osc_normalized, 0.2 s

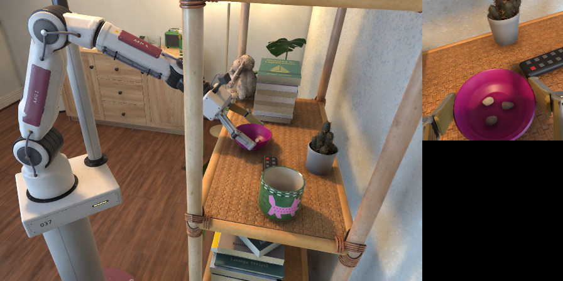R 452 533 1159, 66 51 -54, 61 -79 0, 107. Camera 996 21 1596, -71 47 -53, 54 84 2

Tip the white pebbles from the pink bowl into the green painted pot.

[0.048, -0.016, 0.128, 0.059, 0.042, -0.051, -0.41]
